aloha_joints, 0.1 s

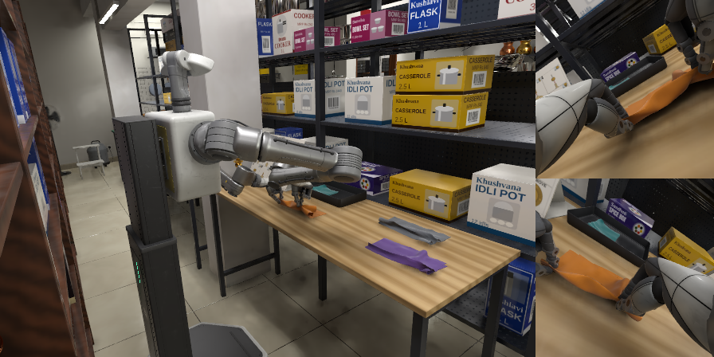R joints 66 42 -95 128 22 -82 114, 527 -31 62, 0 11 -99, 100 0 0, 0, tips 17 41 135, 18 55 135, 7 49 68, -11 46 60. L joints 37 51 -83 127 -18 -77 102, 528 131 35, 34 -11 -93, -94 1 -35, 0, tips 17 -42 135, 18 -57 136, 7 -48 68, -11 -47 60. Torso joints 729. Base. Camera -339 -1153 597, 51 81 -28, 84 -54 -6
[0.640, 0.892, -1.456, 2.215, -0.316, -1.342, 1.781, 0.00, 0.017, -0.042, 0.135, 0.018, -0.057, 0.136, 0.007, -0.048, 0.068, -0.011, -0.047, 0.060, 1.153, 0.727, -1.654, 2.232, 0.381, -1.437, 1.993, 0.00, 0.017, 0.041, 0.135, 0.018, 0.055, 0.135, 0.007, 0.049, 0.068, -0.011, 0.046, 0.060, 0.729, 0.000, 0.000, 0.000]

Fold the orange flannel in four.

[0.637, 0.893, -1.456, 2.214, -0.319, -1.340, 1.782, 0.01, 0.020, -0.064, 0.126, 0.022, -0.036, 0.127, 0.007, -0.048, 0.068, -0.011, -0.047, 0.060, 1.145, 0.726, -1.658, 2.229, 0.371, -1.436, 1.994, 0.00, 0.020, 0.064, 0.126, 0.022, 0.035, 0.127, 0.007, 0.049, 0.068, -0.011, 0.046, 0.060, 0.729, 0.000, 0.000, 0.000]
